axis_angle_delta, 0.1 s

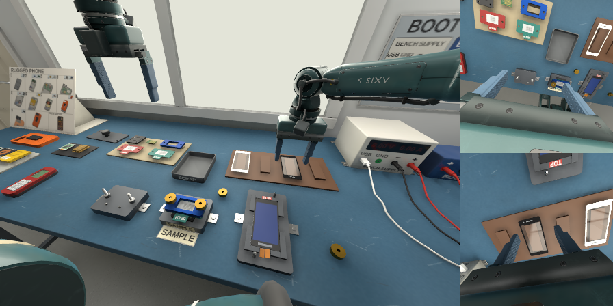R 514 -72 76, -1 0 -100, -4 100 0, 70. L 419 327 258, 0 0 -100, 0 -100 0, 110. Base. Head 13 35. Camera 115 21 348, 80 19 -57, 23 -97 0

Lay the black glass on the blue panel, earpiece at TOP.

right position: 2.9 -0.9 -1.3; rotation: -0.20 -0.98 -0.05 0.4
left position: 0.0 0.0 0.0
